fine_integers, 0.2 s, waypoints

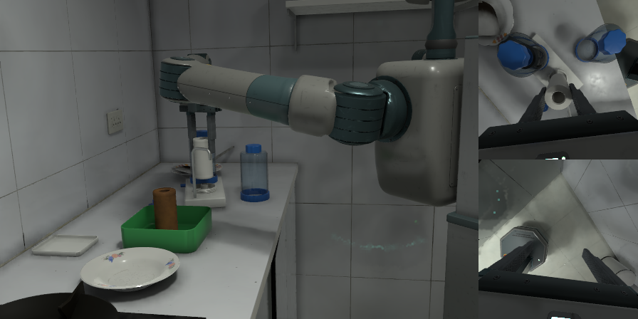R 366 -374 159, 0 0 -100, 0 -100 0, 128. L 728 228 171, 0 0 -100, -90 -44 0, 57. Base. Camera -621 963 459, 82 -53 -21, -55 -84 -4
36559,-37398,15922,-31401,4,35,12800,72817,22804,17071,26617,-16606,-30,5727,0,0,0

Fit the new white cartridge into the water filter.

36545,-37411,15921,-31409,3,17,12800,72933,22860,16037,26622,-16606,-34,4723,-2,-2,1
